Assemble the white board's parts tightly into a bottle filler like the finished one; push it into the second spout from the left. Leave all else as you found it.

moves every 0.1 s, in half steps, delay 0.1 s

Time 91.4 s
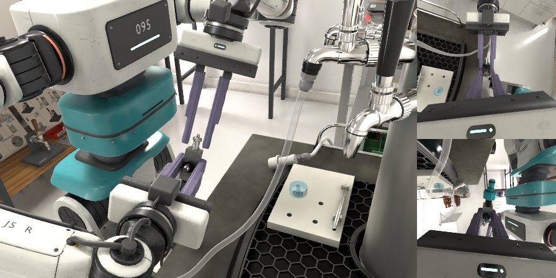C532 R485592377525518595407477528026e399551327 L487583379469589466405471511023e536551466

L554498521519434523500
R507498507497502485500 L561518518524416532500
R517498517494504467500 L562532515525408536500
R524498527490506451500 L561538514526404538500e523516550
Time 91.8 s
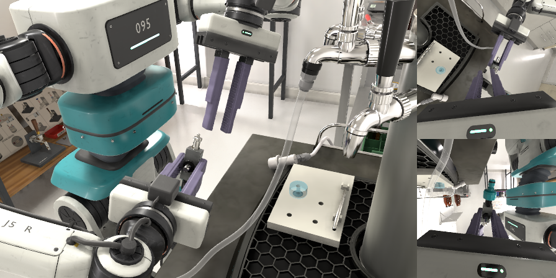C532 R485592378526518595406482529026e399552327 L497581383470588464415458468023e540550473

R531500534485510440500 L561540514527402539500e520516547
R536500538480512429500e490506502 L561540514526404541500e515520543
R541498542474514421500e488512504 L561542514526404541500
R542500544468516420500 L564542514526404541500
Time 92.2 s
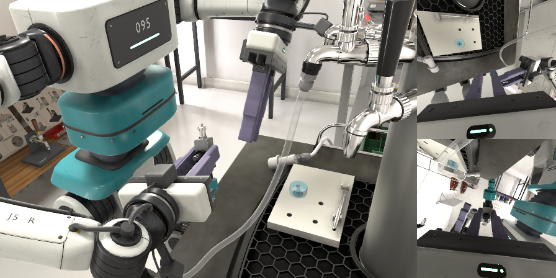C532 R492591385539513591410528534026e396554327 L511590386471587459476452416023e544555484

R542498544464518420500 L562538513525404543500
R542498544462520421500 L561538514524406544500
R541500542459520424500 L562540513522406546500e506516537
R536498538459520434500 L571542494519418541500e502512513
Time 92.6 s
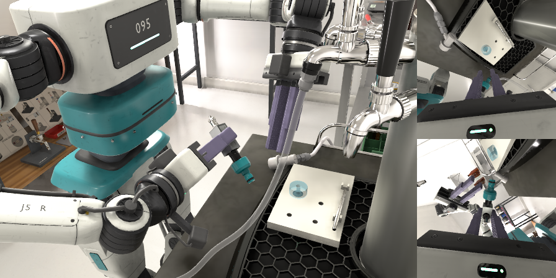C532 R501591395557507582449581529026e395559327 L525599389474586456553474419023e546560492

R531498534461518444500 L582542470516434533500e495512479
R525500526469514456500 L574538449511460519500e487508450
R520500518477510467500 L566528437
R510500510485508481500 L553520443499498498500
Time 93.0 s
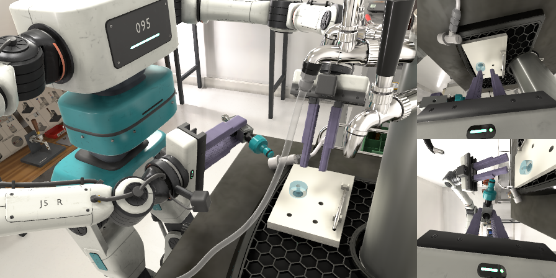C532 R509591402569501573491599506026e396565328 L541608384475585453589500454023e545563489

L540514455
L523506474
hold
hold
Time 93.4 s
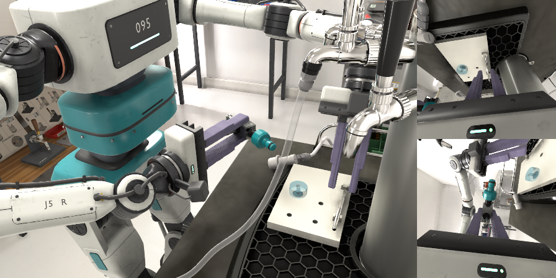C532 R510591404571501570499600500026e396567328 L550611375475584453589501454023e541563477

hold
L496516491
L493530483
L492532481
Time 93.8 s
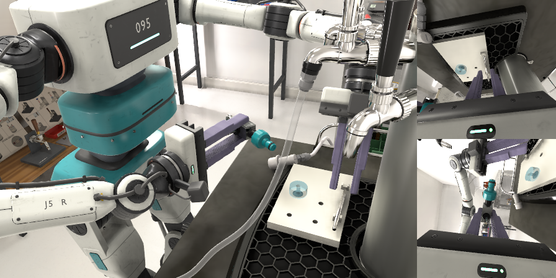C532 R510591404571501570499600500026e396567328 L550612374476585452589500454023e541563476

L492526486
L497514492
L498504497
hold
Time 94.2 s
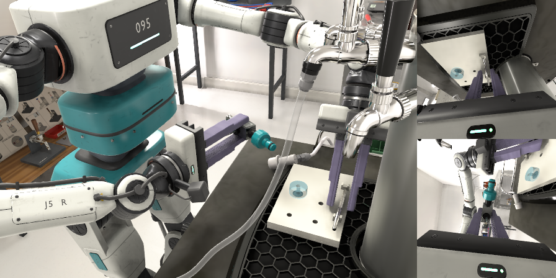C532 R510591404571501570499600500026e396567328 L549618371476585452589500454023e539566473

hold
L500500500500500500477
hold
hold
hold
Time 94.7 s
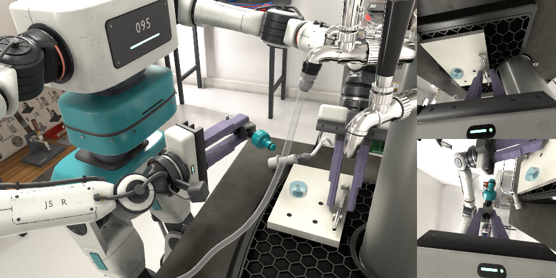C532 R510591404571501570499600500026e396567328 L549618371476585452589500454013e539566473

hold
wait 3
L502486510
L502472523503498500500
L493464542506490501500
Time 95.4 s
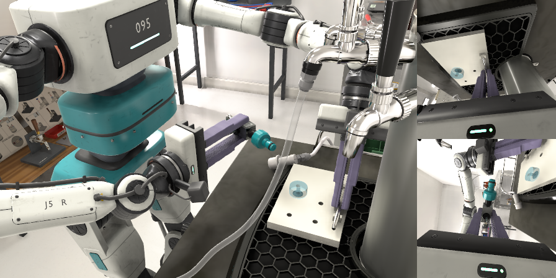C532 R510591404571501570499600500026e396567328 L549617372476585452589500454005e539566474

L483462560511482505500e528476561
L474464582517468507500
L467466596524456510500
L460470603525450512500
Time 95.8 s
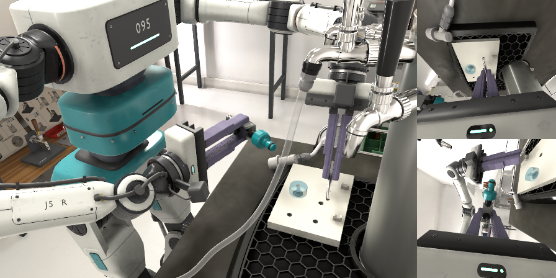C532 R510591404571501570499600500026e396567328 L546609384481588456595505469005e545561487

L459472606527448511500
L459472606525448507500e507460566
L459470606523446506500e503456557
L462470602523438506500e499456547
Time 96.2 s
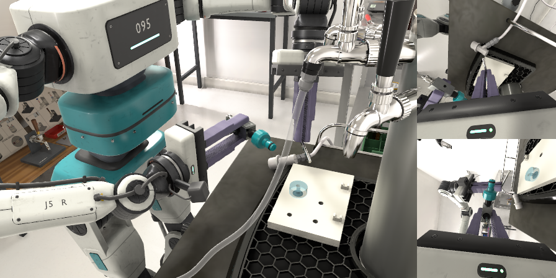C532 R510591404571501570499600500026e396567328 L537602407491593466599512509005e548553504

L465472590524430503500
L479480554524420500500
R502498499 L496486515522412497500
L504490492519410492500
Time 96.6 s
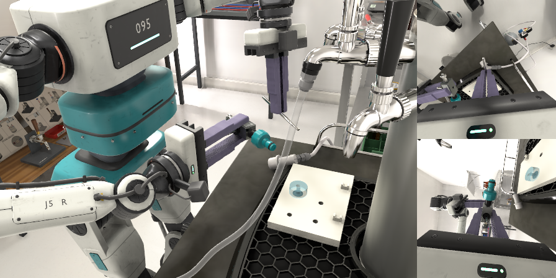C532 R510591404571501570499600500026e396567328 L530596425505598480580508560005e547544509

L507490483514410488500
L509490482509408482500e477458418
L508490480506410477500e468444422
L506490481501412473500e459440426
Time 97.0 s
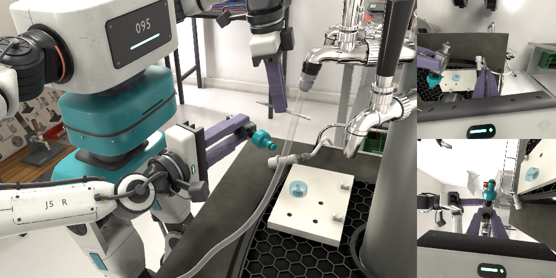C532 R510591404571501570499600500026e397567328 L531594422520598501523494597005e544535492

L503490481498416470500e449436431
L490490475498430472500e444448427
L477490470496446476500e440454432
L470496475495470486500e454470452
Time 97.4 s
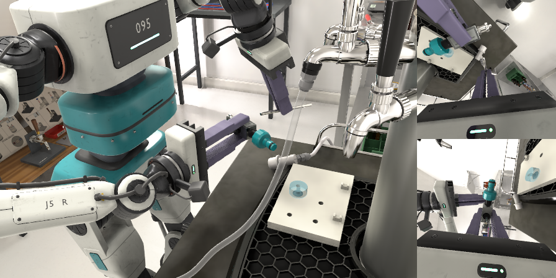C532 R510591404571501570499600500026e397567328 L532592418535592519461496592005e533522475

L469498480
L482500491
L495500496500500500500
hold
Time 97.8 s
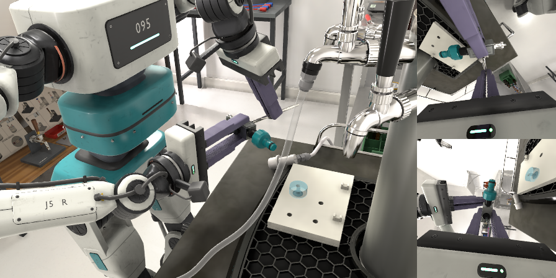C532 R510591404571501570499600500026e396567328 L526591413538590522449500586005e526519468

hold
L493500497
L485502493
L484502491
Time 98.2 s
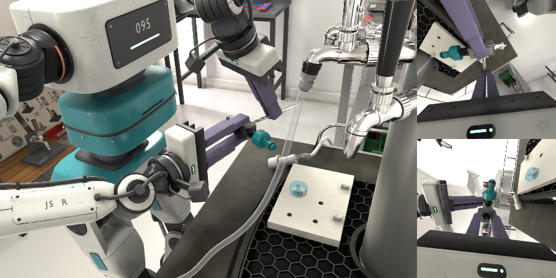C532 R510591404571501570499600500026e396567328 L525592413538590522449500586005e526519467

L488500494
L491500494
L491500494
hold
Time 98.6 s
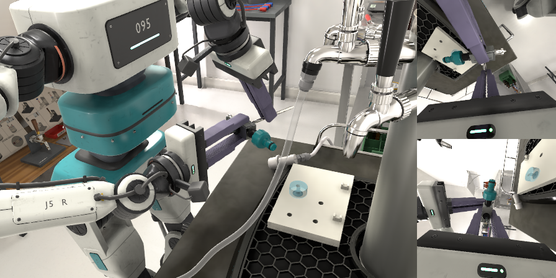C532 R510591404571501570499600500026e396567328 L523592411538590522449500586005e525519465

hold
hold
hold
L495500496
L489500495
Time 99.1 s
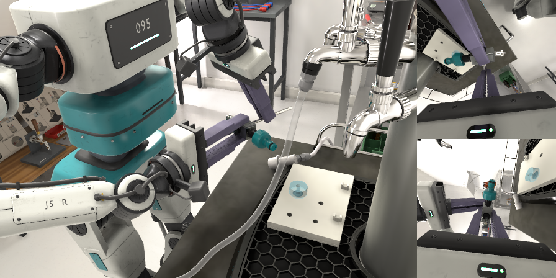C532 R510591404571501570499600500026e396567328 L522592411538590522449500586005e524519464

L487500492
L484500491500500503500
L480500489
L478500489
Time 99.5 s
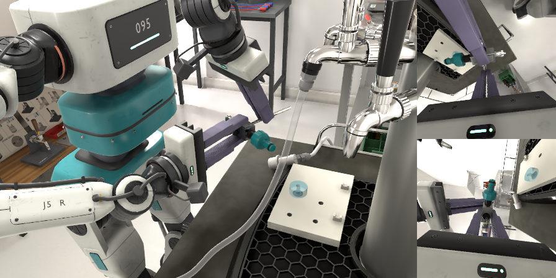C532 R509591403571501570499600500026e396567328 L521592410539589524448500585005e523519463

L476500487
R509498506500500500500 L474500487
L475500486
L479500488
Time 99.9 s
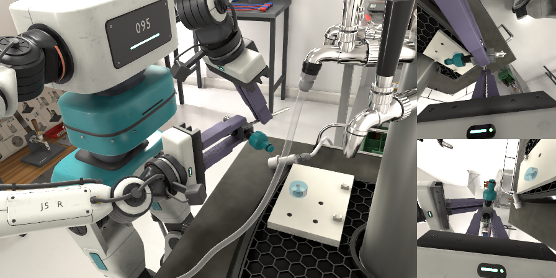C532 R508591403571500571500600500026e395567328 L520592410539589525448500585005e522519461

L485500493
L493500497
L498500501
L501500502
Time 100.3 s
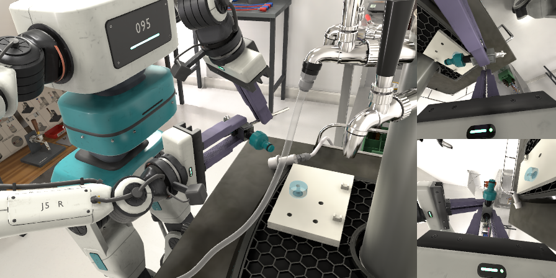C532 R509591403571500571500600500026e396567328 L521592410539589524448500585005e523519462

L500500500
hold
hold
L501500502
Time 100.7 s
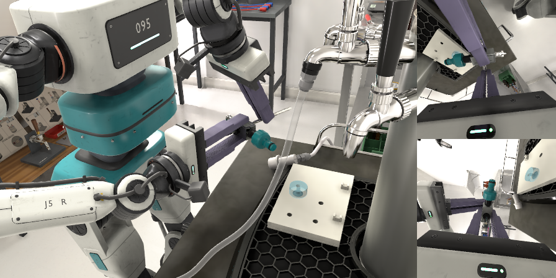C532 R510591404571501571499600499026e396567328 L521592410538589523448500586005e524520463

L505500504
L505500504
hold
hold
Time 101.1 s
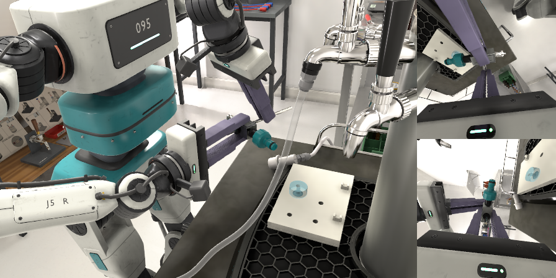C532 R510591404571501570499600499026e397567328 L522592411537590523448500586005e524520464

L501500502500500500540
L501500502500500500540
L503500500500500500540
L503500500500500500540
R499500498 L501500502498500501532
hold
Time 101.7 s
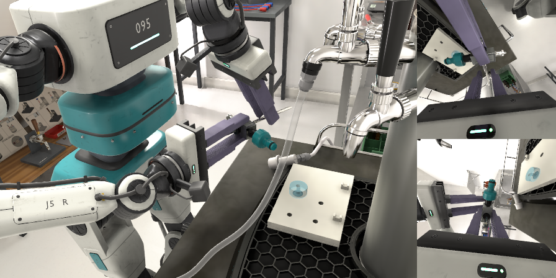C532 R510591404571500571499600500026e397567328 L522592411538590523448500586037e524520464

L497496500e494490499
L490478492e475470496
L482460488501506502500e468462496
L482454488505534507500
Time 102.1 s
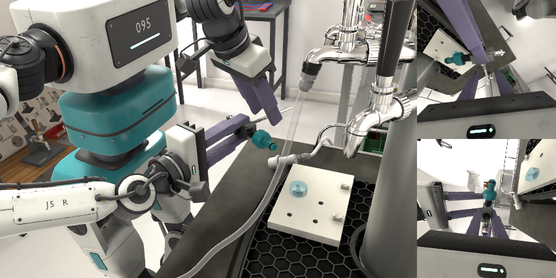C532 R510591404571500571500600500026e397567328 L521590410537590522448500586047e523516464

R500498500500500503500 L490462490507566514500
R498496497498498514500 L501480494510586518500
R496494491496496525500 L509496499510592515500e540508547
R494490487494496533500 L510500500508586509500e536508545
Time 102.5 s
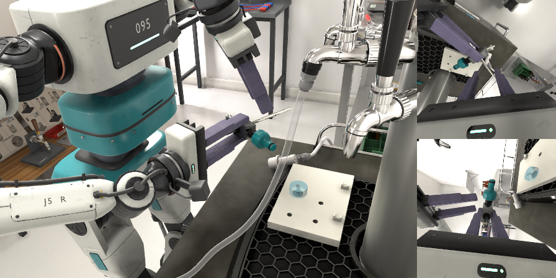C532 R510591403570504571495600499026e396565328 L519582408536593511490493599047e524514470

R493488486495498538500e496442498 L510500500508578504500e531512542
R491488484493500539500e497448500 L507502500507572503500e529514538
R492488481493502542500e504450502 L507500500504568499500
R491488480491504543500e507444503 L508500501505564497500
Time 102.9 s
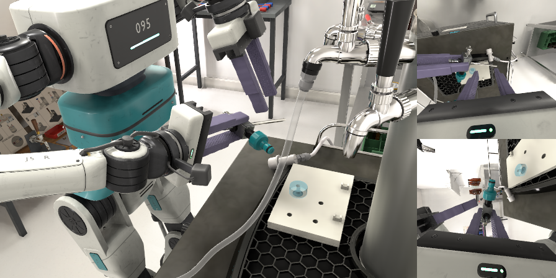C532 R508589400565526571469595494026e396553327 L521582408534594494549488586047e532516479

R491488480490504546500e517440503 L508502501507568495500
R487484475486508554500e529428507 L510500500506580491500e531532542
R484480470482512561500e540424511 L510500500504592485500e534538552
R483478465479516564500 L513500501503598481500e527530559
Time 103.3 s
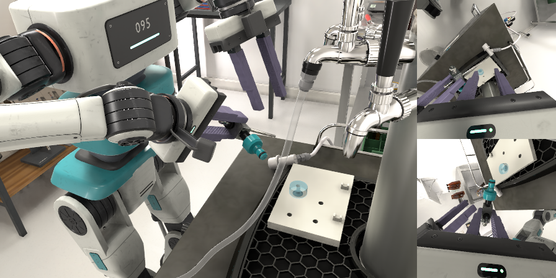C532 R505586395553554566437577488026e399539328 L523582408530593480586482547047e538521488

R482476467477520562500 L513498501502598474500
R480474468476522560500 L510498500501596470500
R480474468474522557500 L510498500499594467500
R482474471474522550500 L511498502498594462500
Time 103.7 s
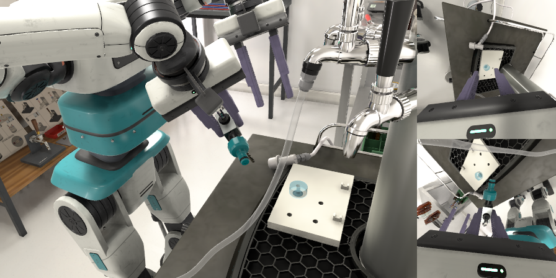C532 R501581387528583547408537490026e410520334 L526582408525588460591464477047e543528502

R484476477475520542500e557454536 L511498502496592456500e508528568
R486482483480516531500e545472527 L510496500493588451500e502526567
R491488487486510522500 L510496500492586450500e500532563
R495492493492504510500 L509496503491584445500e497532566
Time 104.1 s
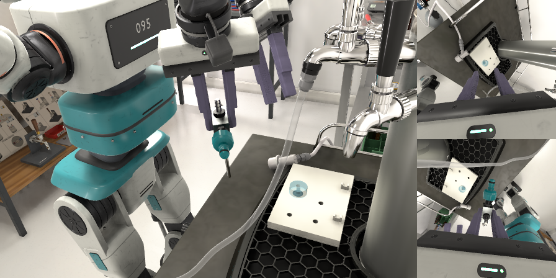C532 R498576381505596528400505501026e422509342 L528581409518580442540441430047e545535516

R497498500498502504500 L511496502488582440500
R498500501 L509496503487578436500
L509496503486574434500
L509496503484572431500
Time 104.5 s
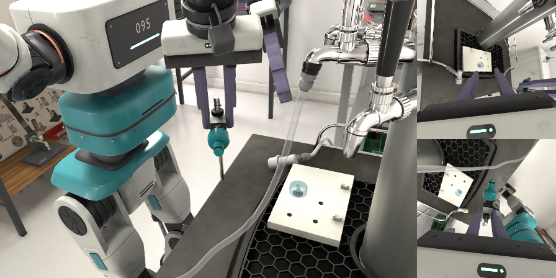C532 R497576380501597524400500503026e424507344 L530580409511568427466434433047e544542530

L512494504481568428500
L511494505479564427500
L508500501479558427500e483514541
L509528489479548434500
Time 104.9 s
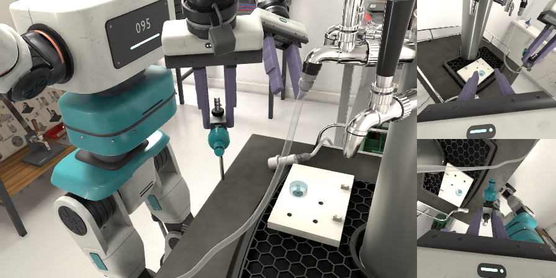C532 R497576381501597525400500503026e424507344 L532579410502553415411463474047e540549541

L506558474482536447500
L501586460490520468500
L498598452
L496596452
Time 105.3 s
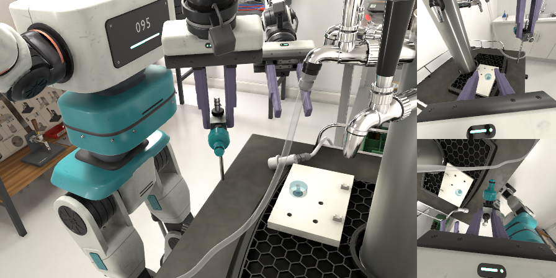C532 R497576381501597524400500503026e424507344 L534591405497543410400499503047e541555540

L498584455
L499564464
L501544473
L500524486
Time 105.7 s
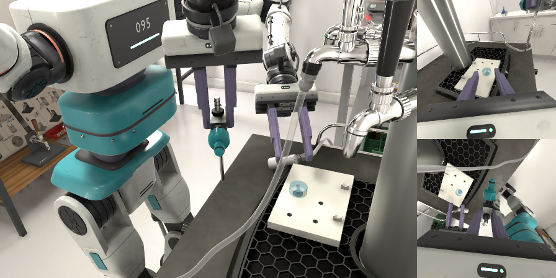C532 R497576380501597524400500503026e424507344 L533609395497542409400500504047e543568530

L499508496500500500500
hold
hold
L501508477
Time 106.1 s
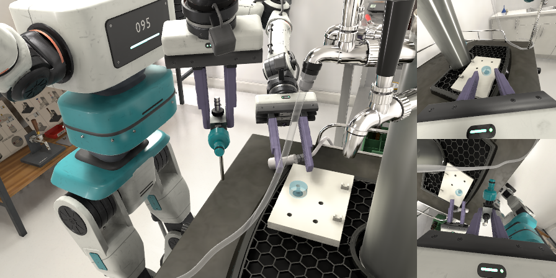C532 R497576381501597524400500503026e424507344 L533612393497542409400500504047e544571528

L501518456
L500522454
L501516463
L501508480
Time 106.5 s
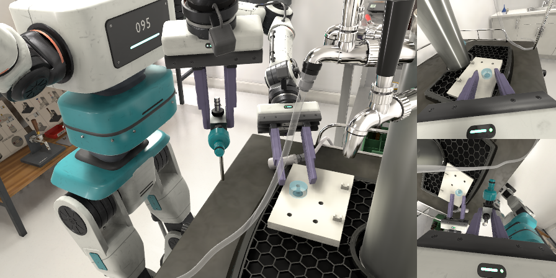C532 R497576380501597524400500503026e424507344 L533616386496543410400499504047e544574520

hold
hold
hold
L500500500500500500460
L500500500500500500460
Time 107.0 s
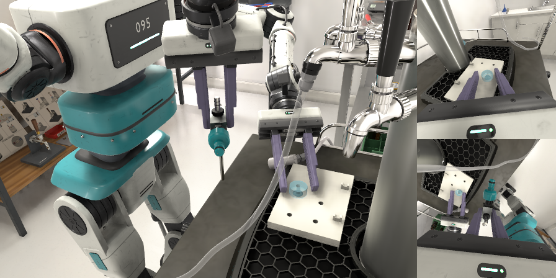C532 R497576381501597524400500503026e424507344 L533617383497542410400500503047e544575518

L500500500500500500460
L498500501500500500465
hold
L500500500
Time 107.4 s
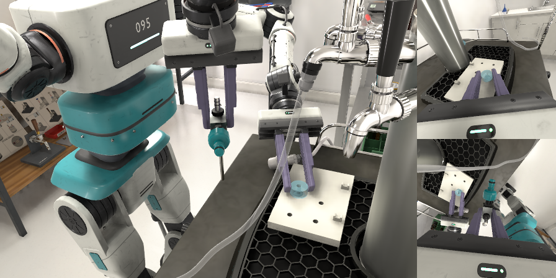C532 R497576381501597524400500503026e424507344 L533617383497542409400500503032e544575518

hold
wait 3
L500484500
L496470501
L473464504
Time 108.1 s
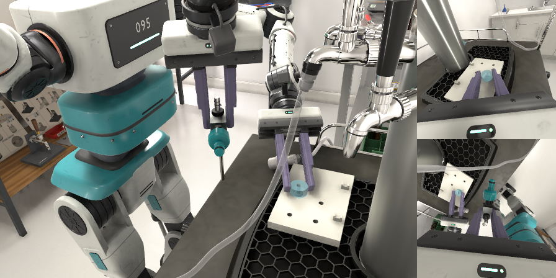C532 R497576381501597524400500503026e424507344 L533615383497542409400499503032e545574518

L445468509
L419486513
L401502515499500498500
L395508514e475570486
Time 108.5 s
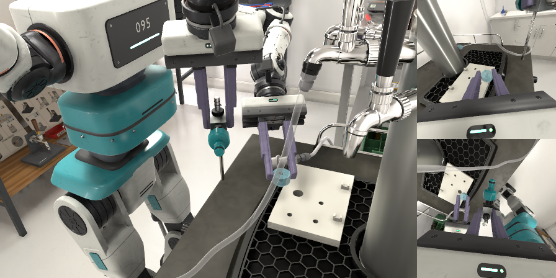C532 R497576381501597525400500503026e424507344 L522610385497543410400500503032e544577519

L398506510e475564474
L417496489e481546452
L443488467e489526435
L469488458e495508440
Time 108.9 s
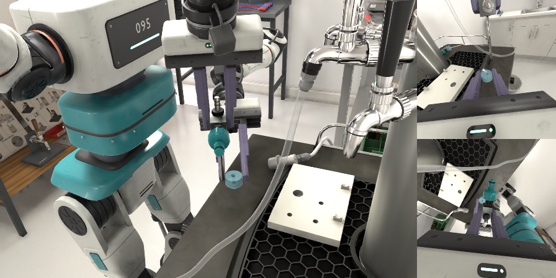C532 R497575381501597524400500503026e424507344 L501610386497542409400500503032e539591512

L490490465e499496457
L499492481e500496478
Le500498493
hold
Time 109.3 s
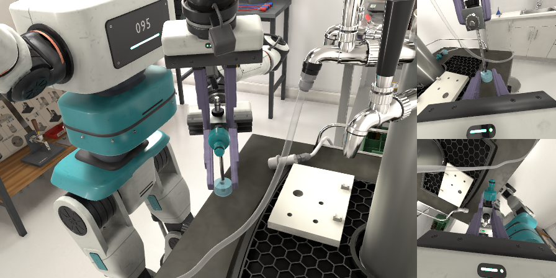C532 R497576380501597524400500503026e424507344 L497608379497543410400500503032e538591503

hold
L500494503502500499500
L500490503
L501488502
